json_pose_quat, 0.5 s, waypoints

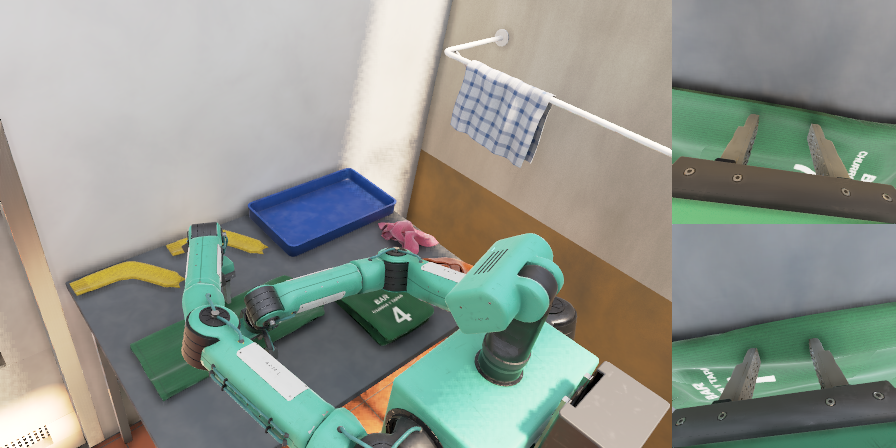R 603 133 34, 36 -3 -93, 6 100 -1, 55. L 758 128 35, -17 1 -99, -6 -100 0, 55. Base. Camera -137 622 1100, 55 -57 -61, -66 -74 9
{"right": {"position": [0.603, 0.133, 0.034], "rotation": [0.184, 0.030, 0.982, -0.010], "gripper": 0.055}, "left": {"position": [0.758, 0.128, 0.035], "rotation": [0.003, -0.996, 0.028, 0.086], "gripper": 0.055}, "base": [0.000, 0.000, 0.000]}

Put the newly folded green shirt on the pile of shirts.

{"right": {"position": [0.603, 0.136, 0.019], "rotation": [0.188, 0.030, 0.982, -0.011]}, "left": {"position": [0.757, 0.124, 0.020]}}
